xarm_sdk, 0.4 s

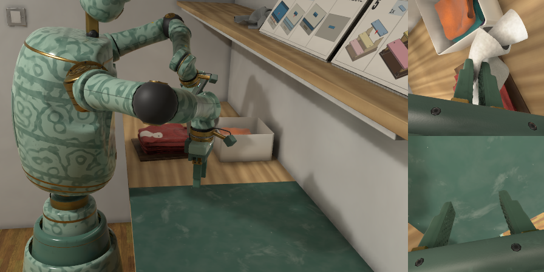R 383 -286 141, 0 0 -100, -41 -91 0, 60. L 466 98 245, 44 42 -79, -56 -56 -61, 8. Base. Camera 129 -1407 693, 21 91 -35, 98 -21 5
right.set_servo_cartesian([383.3, -286.5, 141.3, -179.9, 0.1, -24.4])
right.set_gripper_position(461)
left.set_servo_cartesian([466.3, 97.6, 245.3, -142.5, -1.1, -45.4])
left.set_gripper_position(65)
base.move(0.0, 0.0, 0.0)

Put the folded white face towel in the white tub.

right.set_servo_cartesian([383.2, -286.5, 141.2, -179.9, 0.1, -24.4])
left.set_servo_cartesian([500.1, 121.5, 260.6, -137.9, -0.3, -58.6])
left.set_gripper_position(35)
